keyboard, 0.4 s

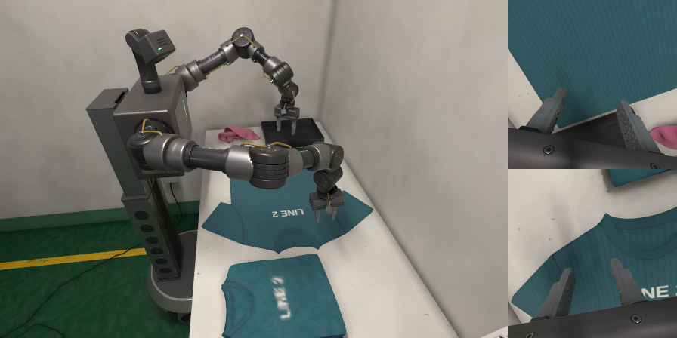R 246 754 662, 9 100 1, -99 10 -10, 47. L 140 645 1134, 0 100 0, -87 0 49, 65. Base. Camera 875, -2 61 79, 100 3 0

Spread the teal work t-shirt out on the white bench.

R> d16 f16 w1 j3 x3 L> d25 f39 w50 q13 x9
